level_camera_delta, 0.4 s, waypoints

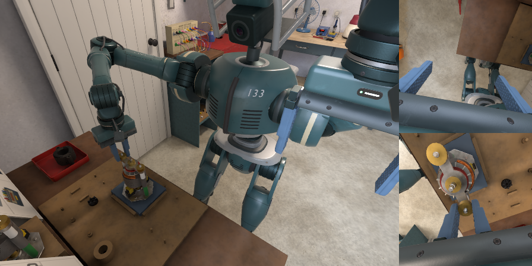R -242 466 485, 0 100 0, -73 0 -69, 23. L 170 192 192, 0 100 0, -82 0 57, 110. Base. Camera 640, 1 61 79, 100 -1 0

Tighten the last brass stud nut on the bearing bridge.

R500500500500522500490 L500500500 B499500500
